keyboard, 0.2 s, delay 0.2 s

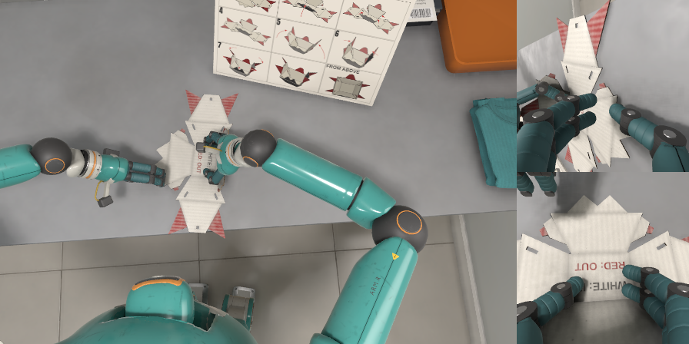R -120 931 233, -52 85 12, 8 -9 99, 43, tips 0 -30 145, 12 30 146, -12 29 145. L -241 907 178, 67 74 -5, -74 67 5, 14, tips 0 16 145, 12 -15 147, -12 -15 146. Base. Camera 1772, 0 98 21, 100 0 0

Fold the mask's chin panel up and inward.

R> z4 middle 0 1 1
